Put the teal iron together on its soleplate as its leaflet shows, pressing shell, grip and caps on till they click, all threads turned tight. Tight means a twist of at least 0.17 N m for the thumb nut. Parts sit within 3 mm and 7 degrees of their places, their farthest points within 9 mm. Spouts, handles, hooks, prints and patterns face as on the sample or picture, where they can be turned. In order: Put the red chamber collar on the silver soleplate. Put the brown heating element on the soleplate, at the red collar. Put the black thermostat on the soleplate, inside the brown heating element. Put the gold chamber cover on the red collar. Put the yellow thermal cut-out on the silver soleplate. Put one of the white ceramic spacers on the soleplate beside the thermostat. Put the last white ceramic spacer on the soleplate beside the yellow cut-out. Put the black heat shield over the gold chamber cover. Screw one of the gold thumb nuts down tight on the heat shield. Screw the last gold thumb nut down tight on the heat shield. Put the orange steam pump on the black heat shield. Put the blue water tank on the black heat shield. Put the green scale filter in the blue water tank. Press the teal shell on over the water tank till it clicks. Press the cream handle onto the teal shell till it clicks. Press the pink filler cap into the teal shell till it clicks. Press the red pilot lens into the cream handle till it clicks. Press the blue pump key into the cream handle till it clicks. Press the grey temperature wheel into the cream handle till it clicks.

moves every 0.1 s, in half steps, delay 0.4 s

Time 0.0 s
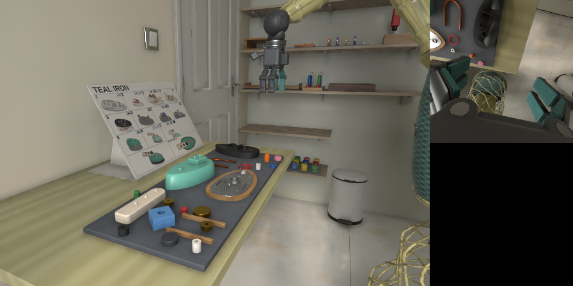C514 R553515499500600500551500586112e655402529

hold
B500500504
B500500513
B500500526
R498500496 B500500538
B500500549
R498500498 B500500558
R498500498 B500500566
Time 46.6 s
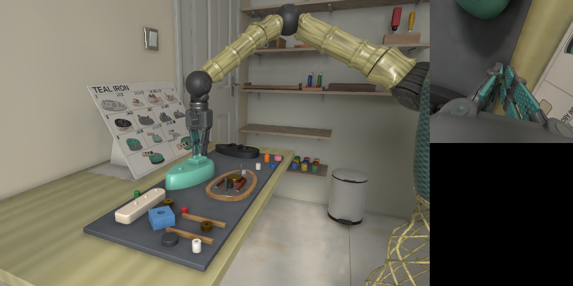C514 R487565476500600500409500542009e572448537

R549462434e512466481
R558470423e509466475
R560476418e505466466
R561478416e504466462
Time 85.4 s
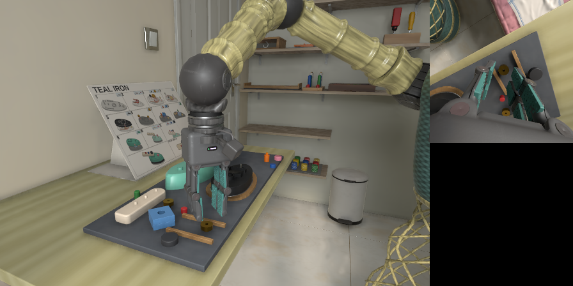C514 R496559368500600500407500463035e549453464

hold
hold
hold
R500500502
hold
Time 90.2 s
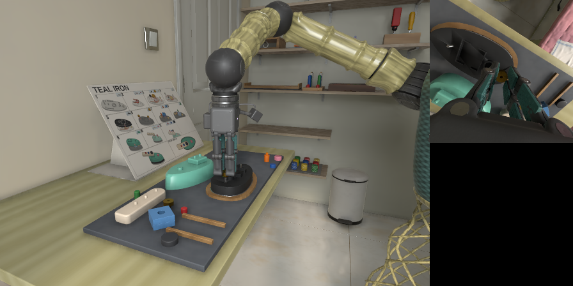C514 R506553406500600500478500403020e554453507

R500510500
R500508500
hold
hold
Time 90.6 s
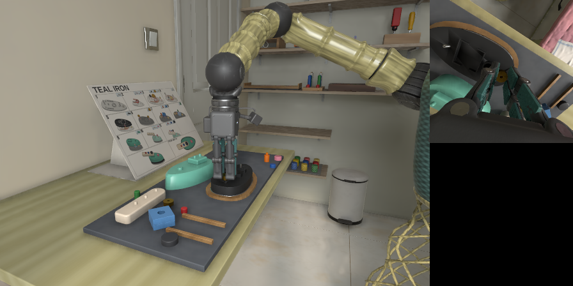C514 R506556406500600500478500403020e554454507

R500502500500528500500e500496496
R500502500500556500500
R500502500502580500500e508474481
R500502500502596500500
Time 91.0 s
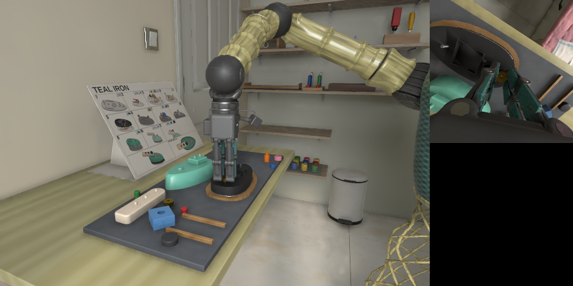C514 R506557406500600500478500403020e553454507

R500502500502606500500e515460471
R500502500502608500500
R500500500502608500500e517458466
R500500500502610500500
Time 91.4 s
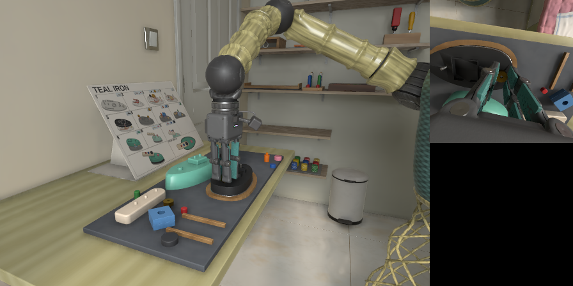C514 R506557406500600500436500423020e554451505

R498500500500610500500e520454456
R498500500502610500500
R498500500502608500500e523454448
R498500500502608500500
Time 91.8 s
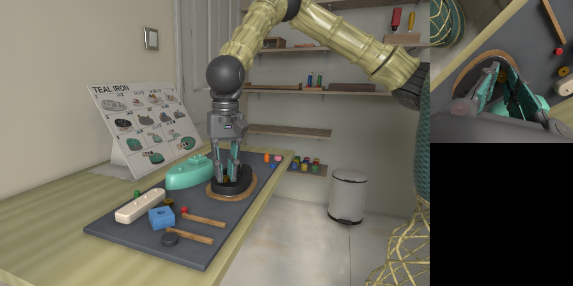C514 R506557406500600500400500495020e558442498

R498498500500610502500e528456440
R498498500502610502500
R498498500502608500500
R498498500500608500500e531462429
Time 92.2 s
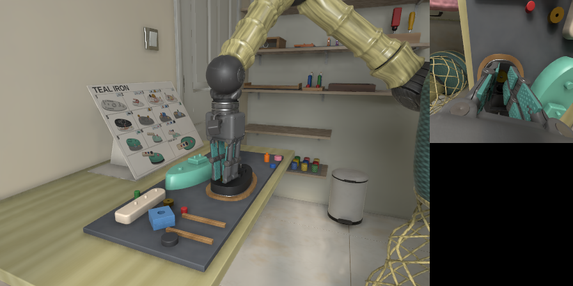C514 R506557406500600500429501570020e563432488

R496498500500610502500
R496498500502610502500e534470423
R496496500502608502500
R496496500500608500500
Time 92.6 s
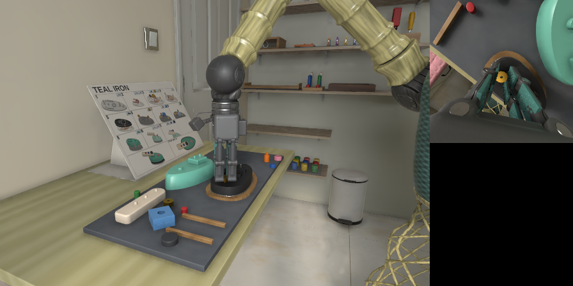C514 R506557406501600500504500600019e569423474

R496496500500608502500
R496498500502606502500e537486415
R496498500502592502500
R496496500500568502510
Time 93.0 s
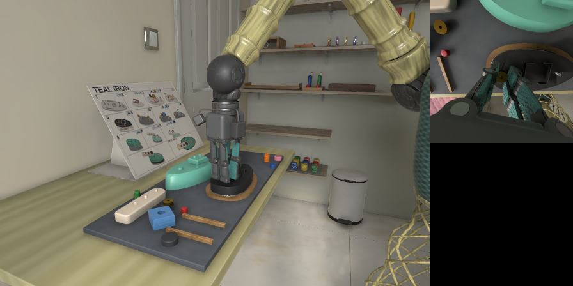C514 R506557406501600499577500564019e576417458

R496496500500514502500
R498498500502460502500
R502500500502418500500e478504558
R502500498500394500500
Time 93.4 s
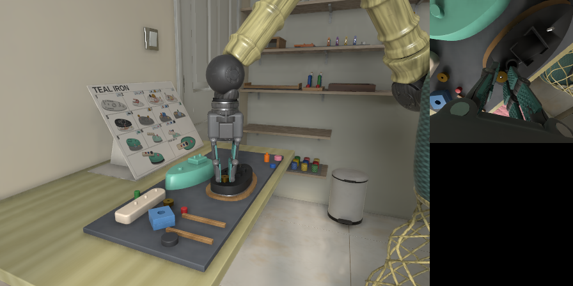C514 R506557406501600500600499496019e582414442

R502500500500384500500
R502500500500384500500e463520587
R502502498500384500500
R500502500500384500500e461532585
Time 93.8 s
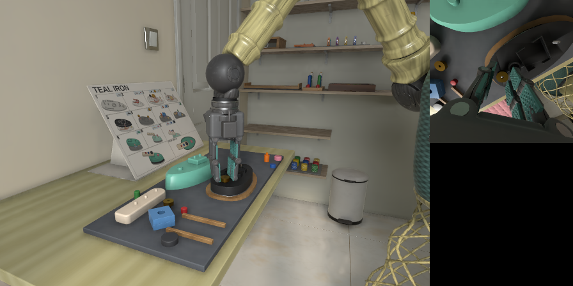C514 R506557406500600500594500533030e581414445

R500500500500384500500
R500500500500384500500e464540577
R502502500502384500500
R502502500500384500500e467548569
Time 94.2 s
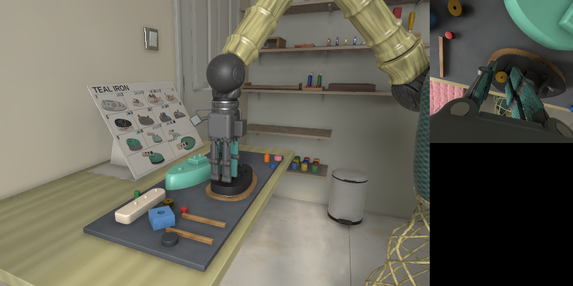C514 R506557406500600500534500594030e574418464

R502500498500384498500
R500500500500384500500e472552560
R500502498500386500500
R502502498500388500500e477550548
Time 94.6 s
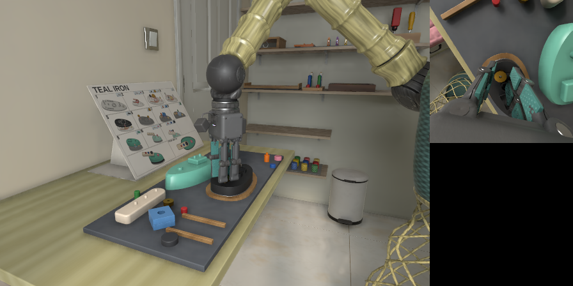C514 R506557406500600500448500585030e566426480

R502500500500390500500
R502500500500392500500
R502500498500394500500e483544534
R500500498500394498500
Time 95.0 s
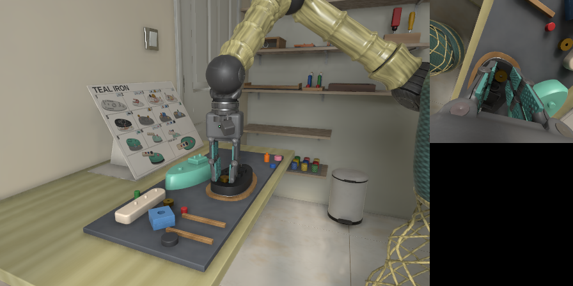C514 R506557406500600500403500525030e560437494

R500502500500394498500
R500502498498394500500e487540527
R502500498498394500500
R500500502500394500500e488536521
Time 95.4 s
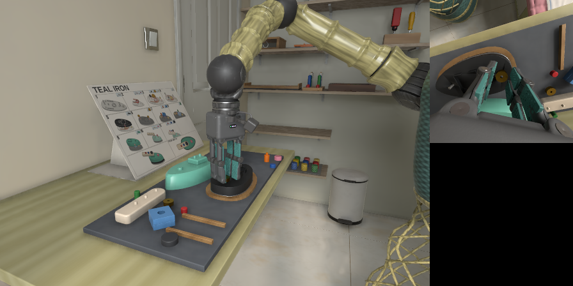C514 R506557406500600500422500437030e556447502

R500500500500396500500
R502502498500396500500e490534517
R502500498498398500500
R502500500500410500500e495526514
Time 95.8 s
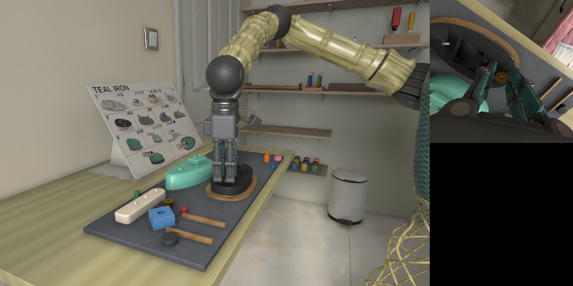C514 R506557407500600500492500400030e553456507

R500500500500424500486
R500500498500450500500
R500500500500480500500
hold
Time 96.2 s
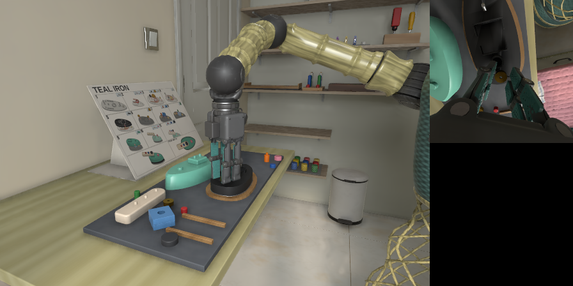C514 R506557407500600500564500423030e551463511

hold
R500500500500502500494
hold
hold
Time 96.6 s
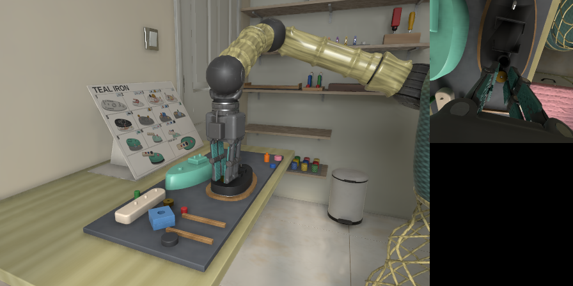C514 R506557406500600500584500446020e550465512

R500500500500528500500e500498498
R500500500500560500500
R500500500500582500500e505478490
R500500500502594500500
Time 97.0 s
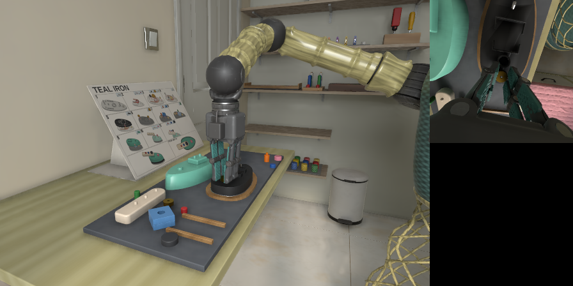C514 R506557406500600500584500445020e550465512

R500500500502602500500e508470485
R500498500502604500500
R500498500500606500500e510468483
R500498500500606500500
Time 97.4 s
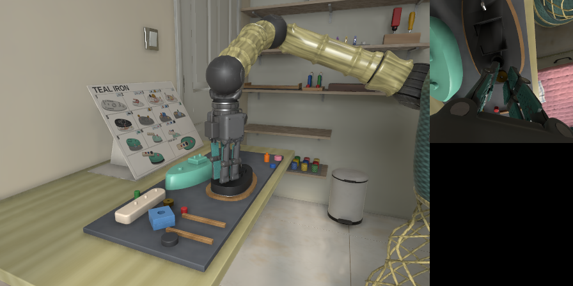C514 R506557406500600500557500418020e551463511

R500498500502606500500e512462477
R500498500502606500500
R500498500502606500500e513462473
R500498500502606500500
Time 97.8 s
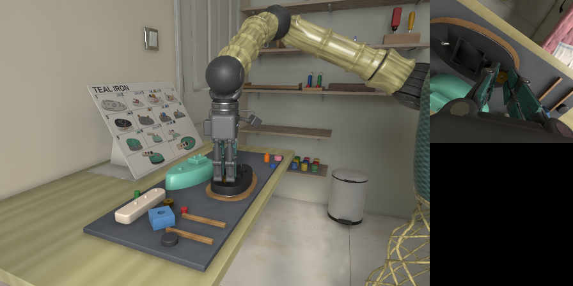C514 R506557406500600500481500402020e553456508

R500498500500608500500e517458468
R500498500500608500500
R500496500502610500500e520454458
R500496500502612500500
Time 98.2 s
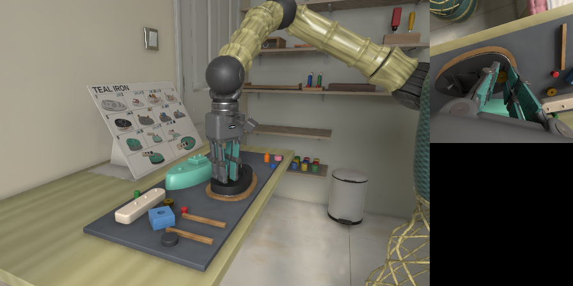C514 R506557406500600500411500454020e555448502

R500496500502612500500e525452450
R500496500502612502500
R498496500502614502500e528452438
R498496500500616500500
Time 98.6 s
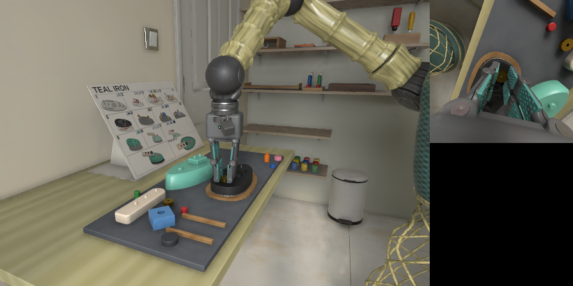C514 R506557406500600500403501525020e559438494

R498496500500618500500
R498496500502618502500e538456421
R498496498502616502500
R498494500500616502500
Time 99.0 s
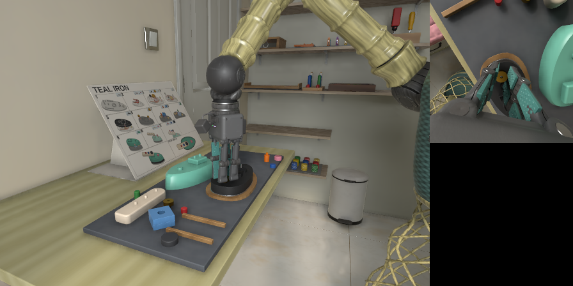C514 R506557406500600500456500590020e565428482

R498494500500616502500e539470413
R498494498502616500500
R496494498502616500500e539482409
R496496498500602502500
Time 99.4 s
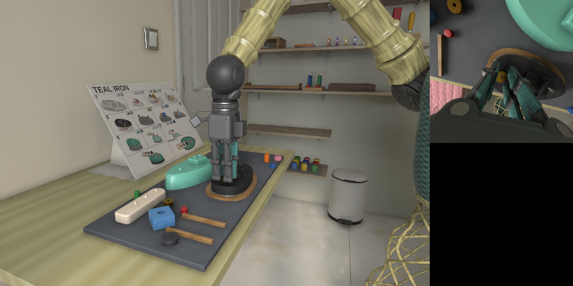C514 R506557406501600499552500586019e572420467

R498496498500580504510
R498496498500530502500
R498498498502472500500
R500502500502424500500e476506556
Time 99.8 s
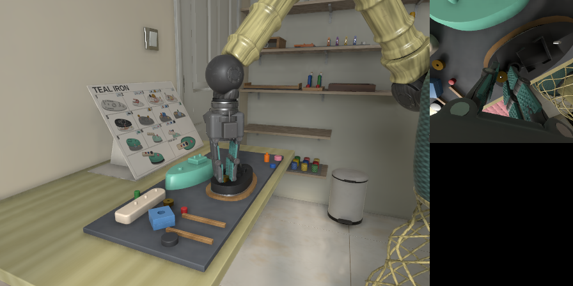C514 R506557407501600500599499515019e580415448

R502502502500396500500
R502502502500386500500
R502500500500384500500e463520585
R502502498500384500500
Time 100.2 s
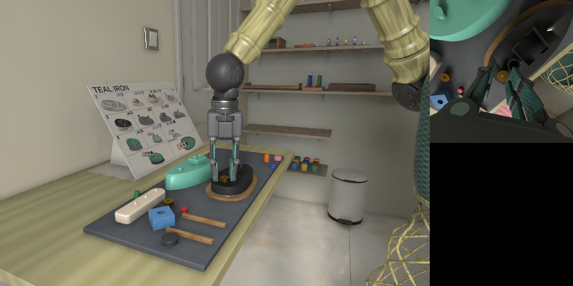C514 R506557406500600500600500509030e583414442

R500502500500384500500e461532585
R502502500500384500500
R500500500502384500500e466542577
R502500500502384500500
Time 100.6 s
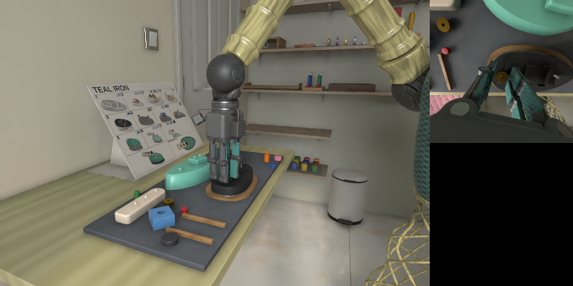C514 R506557406500600500557500582030e575417460

R502500500500384498500
R502500498500386498500e470548563
R500502498500388500500
R500502500500390500500e475548552
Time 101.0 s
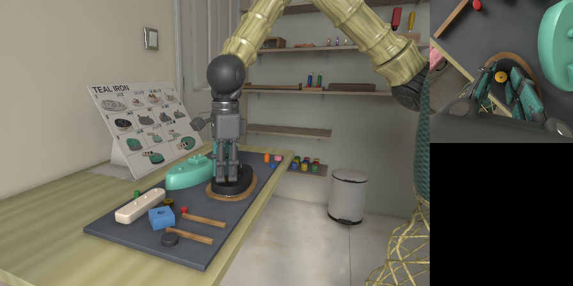C514 R506557406500600500483500599030e567425477

R502500498500388500500
R502500498500390500500e480548542
R502502498500392498500
R500502500500394498500
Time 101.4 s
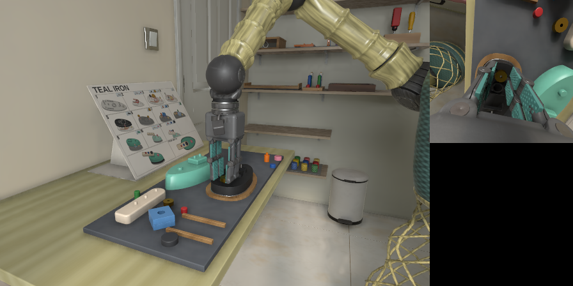C514 R506557406500600500414500550030e561435491

R500500500498394500500e485540531
R502500498498394500500
R502500500500394500500e487540525
R500500498500394500500
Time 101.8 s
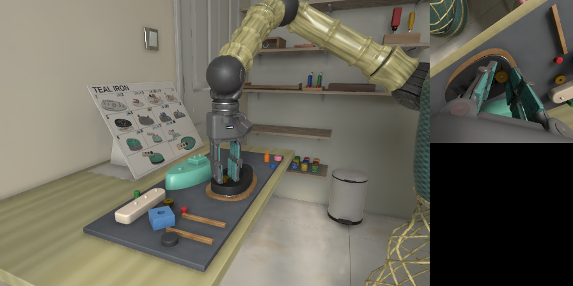C514 R506557406500600501408500460030e556445500

R500502500500394500500e488538521
R500500500500394500500
R502500500500396500500e490534517
R502500498498398500500
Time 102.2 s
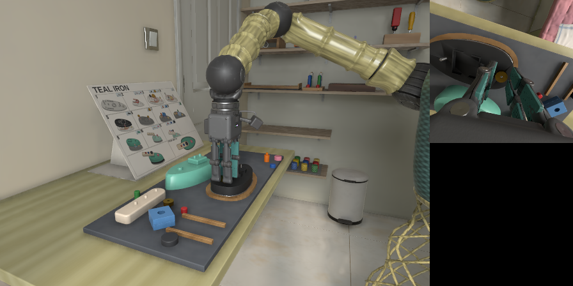C514 R506557406500600500466500406030e553454506

R500502498498404498500
R500500500500418500500e495522510
R500500498500442500486
R500500500500472500500
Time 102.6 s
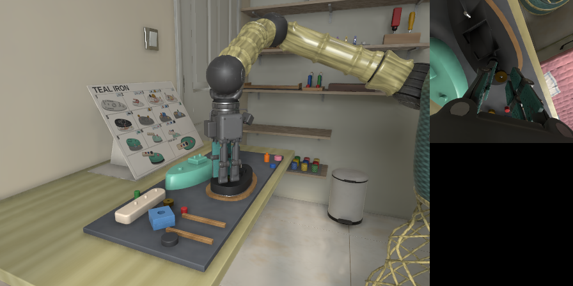C514 R506557406500600500544500410030e551461510

hold
hold
hold
hold
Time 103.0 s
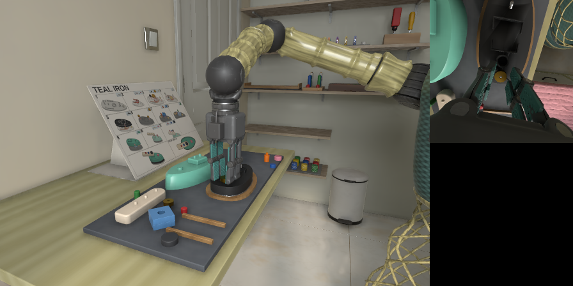C514 R506557406500600500583500445030e550466512

hold
hold
hold
R502500500500500500495
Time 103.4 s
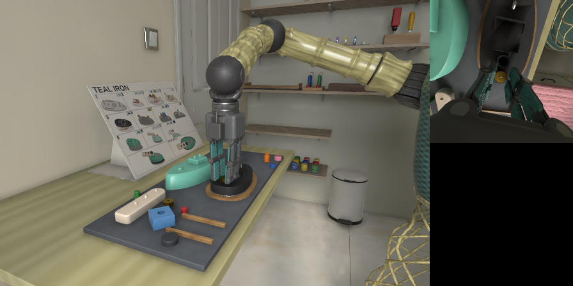C514 R506557406500600500584500446021e550466512

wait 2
R502500500500528500500
R502500500500560500500e503488494
R502500500500582500500
R500500500500596500500e505478488
R500500500502602500500
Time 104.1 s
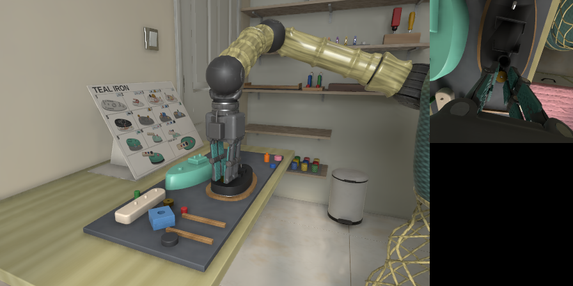C514 R506557406500600500582500443020e550466513

R500500500500606500500e508468483
R500500500500606500500
R500500500500606500500e510466481
R500500500502606500500
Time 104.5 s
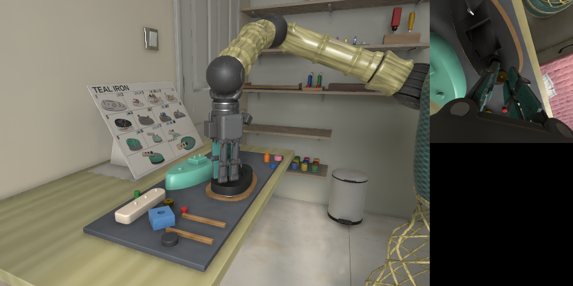C514 R506557406500600500531500405020e551462511

R500498500502606500500e513464475
R500498500502606500500
R500498500500606500500e515460473
R500498500500604500500
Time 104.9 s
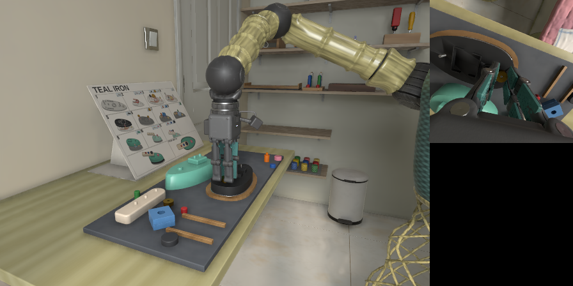C514 R506557406500600500453500412020e553455507

R500498500500580500500e512470477
R500498500502552500500
R500498500500540500500
R500498500500536500500
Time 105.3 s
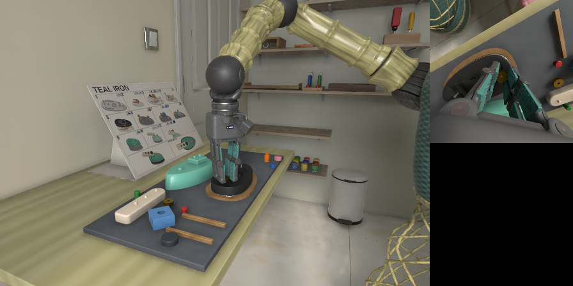C514 R506557406500600500404500473020e556446501

R500498500500536500500e505486488
R500498500500536500500
R500498500502552500500e510478479
R500498500502584500500
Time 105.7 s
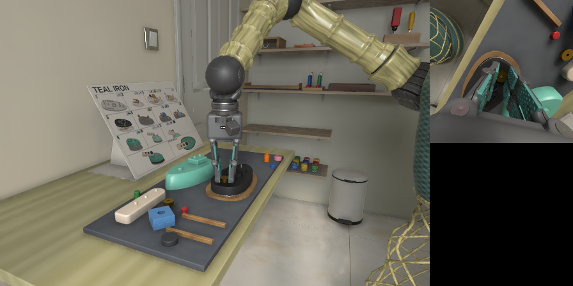C514 R506557406500600500401500514020e558441497

R500498500502606502500e525454450
R500496500500614502500
R498496500500616500500
R498496500500616500500e531454431
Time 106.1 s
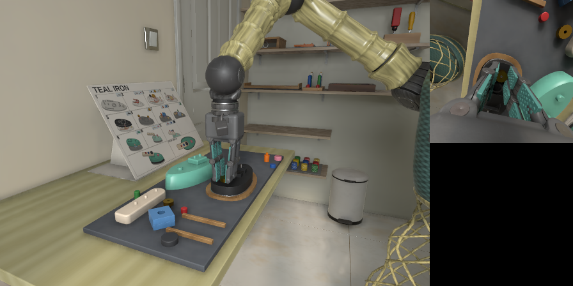C514 R506557406501600500413501549020e560437493

R498496500502616502500
R498496500502616502500e536460421
R498496500500602500500
R498496500500572500500
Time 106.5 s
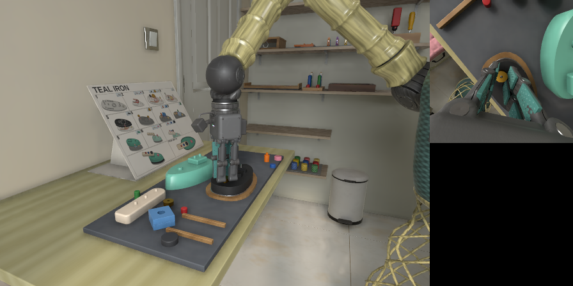C514 R506557406501600500481501598020e566427481

R498496500502548502500
R498496500502538502500
R498496500500538502500
R498496500500538500500e510492477
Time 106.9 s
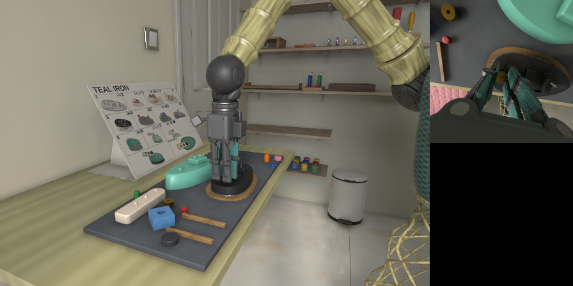C514 R506557406501600499552500585020e572419466

R498496498500552500500
R498496498500584502500
R498496498500598502500e534486425
R498496498502586502500
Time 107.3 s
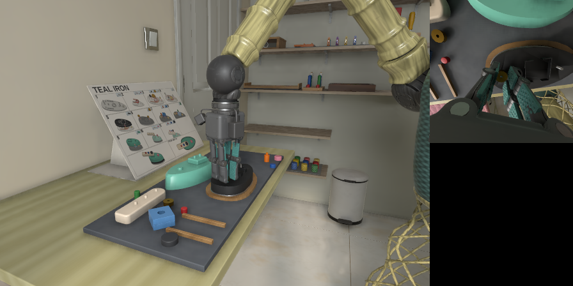C514 R506557406500600500578500563020e576417458

R498494498500546502510
R498490498500488502509e501496514
R498488498500438502500e485500553
R500496500500404500500e473508572
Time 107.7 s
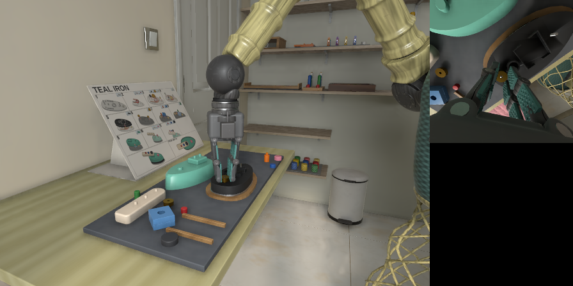C514 R506557407501600500600499503019e580414447

R502502500502386500471
R502504500502382500500e461524585
R502504500500384498500
R500502502500384498500
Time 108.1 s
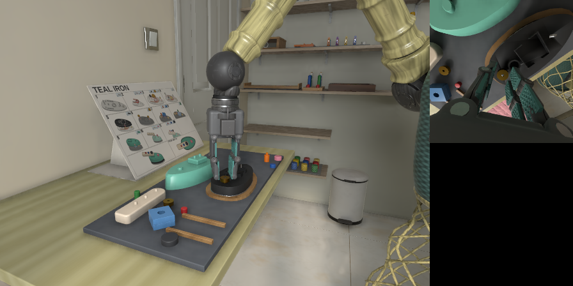C514 R506556406500600500599500512029e581414447

R500502500500384500500e464536579
R502500498500384500500
R502502500500384500500e467546573
R502502500500384500500
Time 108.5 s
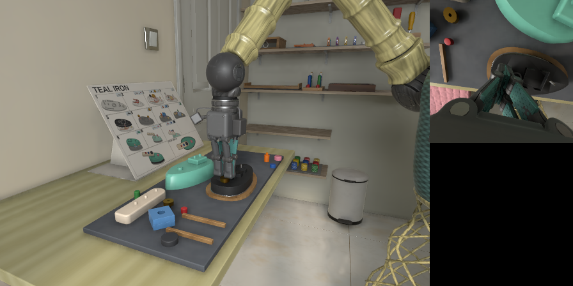C514 R506556406500600500554500584000e573418465

R502500500500386500500e470550563
R502500498500386500500
R500502498500388500500e475550550
R500502498500390500500
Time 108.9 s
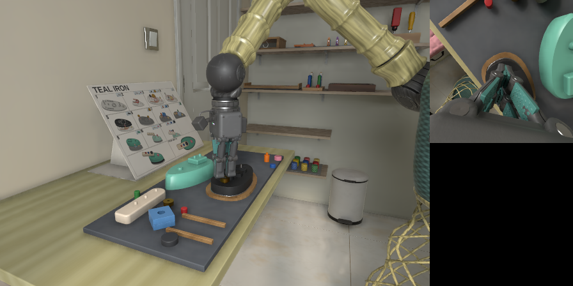C514 R506556406500600500458500591000e566427482

R500500500500390500500e480546540
R502500500500392500500
R502500500500394498500e483544532
R502500498500394498500
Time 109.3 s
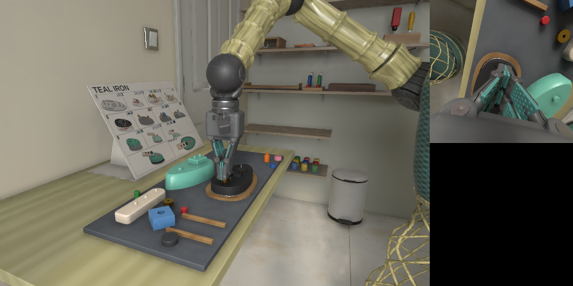C514 R506556406500600500404500527000e560438494

R500502498500394500500e485542529
R500500498500394500500
R502500500498394500500e488538523
R502500500498394500500
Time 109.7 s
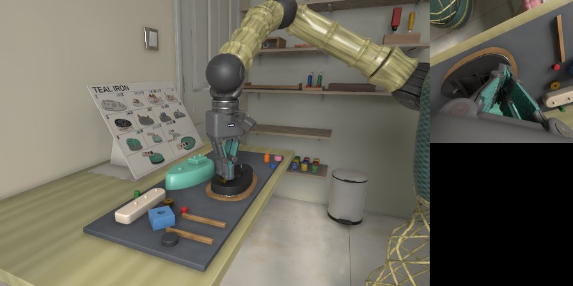C514 R506556406500600500415500448000e556447502

R500500500500394500500e490534517
R500500498500394500500
R500502498500396500500e491532513
R502500498500402500500
